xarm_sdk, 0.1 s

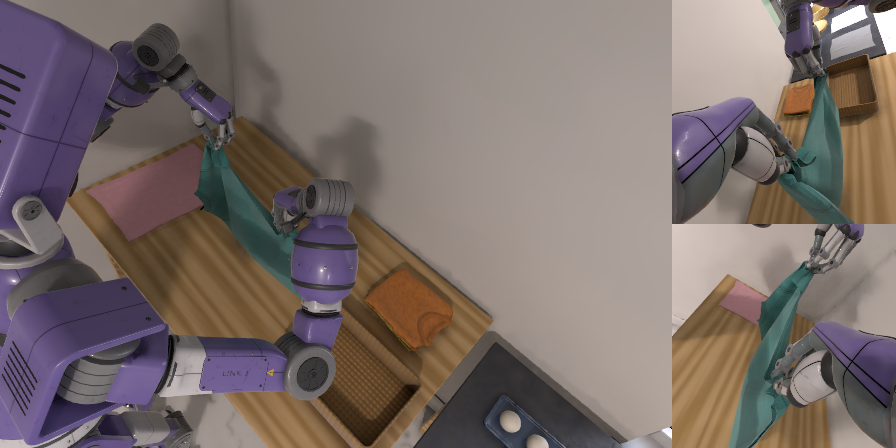R 442 -117 1151, 0 0 -100, 21 98 0, 0, tips 18 48 121, 26 59 126, 5 55 125, -12 50 122. L 441 134 1219, 0 0 -100, -54 84 0, 0, tips 13 -47 121, 24 -54 125, 3 -58 126, -12 -49 121. Base. Camera 43 -526 1888, 52 37 -77, 70 -70 13
right.set_servo_cartesian([442.3, -116.9, 1150.8, -179.9, -0.1, 168.1])
right.set_gripper_position(0)
right.move_thumb(17.7, 47.8, 121.2)
right.move_index(25.6, 58.8, 126.1)
right.move_middle(4.9, 54.9, 125.5)
right.move_ring(-12.1, 50.3, 122.0)
left.set_servo_cartesian([441.5, 134.4, 1219.2, 179.9, 0.1, -147.6])
left.set_gripper_position(0)
left.move_thumb(12.6, -46.7, 121.3)
left.move_index(24.3, -54.1, 125.1)
left.move_middle(3.3, -57.6, 126.3)
left.move_ring(-12.2, -48.8, 121.4)
base.move(0.0, 0.0, 0.0)

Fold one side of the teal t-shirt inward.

right.set_servo_cartesian([427.6, -116.9, 1165.4, -179.9, -0.3, 168.1])
right.move_thumb(19.8, 72.6, 106.9)
right.move_index(19.7, 36.6, 116.3)
right.move_middle(5.1, 43.8, 119.8)
right.move_ring(-12.1, 50.1, 122.0)
left.set_servo_cartesian([426.9, 134.6, 1234.3, 180.0, -0.1, -147.6])
left.move_thumb(19.7, -73.4, 106.3)
left.move_index(19.2, -35.1, 115.8)
left.move_middle(4.6, -43.9, 119.8)
left.move_ring(-12.2, -48.7, 121.4)
base.move(-0.1, 0.0, 0.0)
